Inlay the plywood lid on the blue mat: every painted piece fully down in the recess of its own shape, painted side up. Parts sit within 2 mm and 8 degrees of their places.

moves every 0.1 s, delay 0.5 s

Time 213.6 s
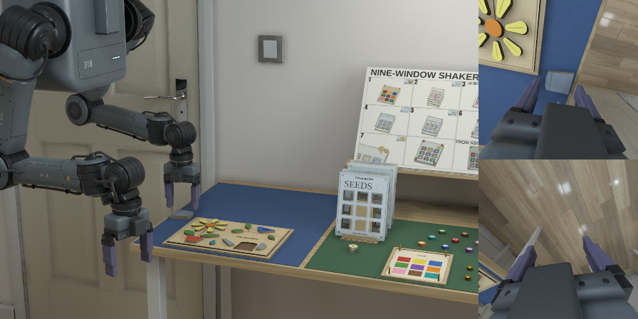C515 R441669633500600500435500424094e362622677 L462676756500600500406500533069e385610803

L500510500500499500500
L500506500
L500503500500500500460
L500501500500500500460
L500501500500500500460
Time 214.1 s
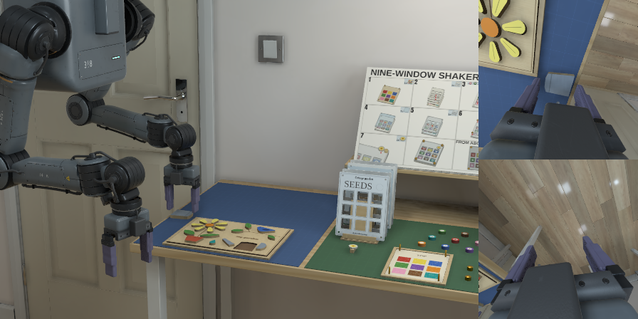C515 R441669633500600500435500424094e362622677 L462678756500600500406500533069e385610803

hold
L499501500501500501460
L500500500500500500460
L500499500500500500490
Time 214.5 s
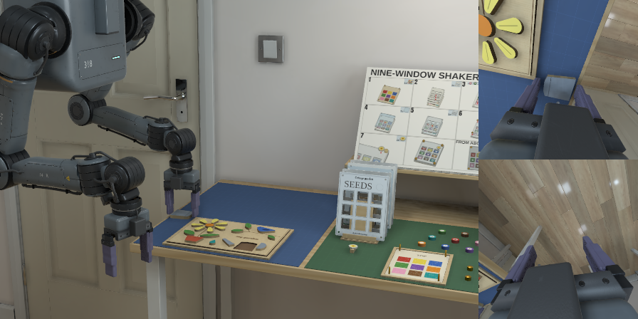C515 R441669633500600500435500424094e362622677 L462681756500600500405500532069e386611804

L499491500500500500490
L501483499500500500490
L503484496500497500500
L507488490500493500500
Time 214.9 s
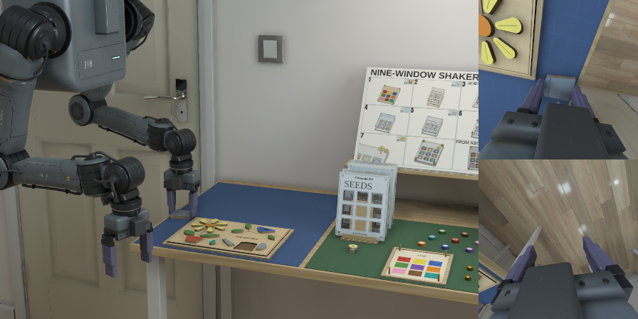C515 R441669633500600500435500424094e362622677 L462681756500600500405500532055e386611804

L515491480500487500500
L522492469500480500500
L529495459500473500500
L533497452500468501500
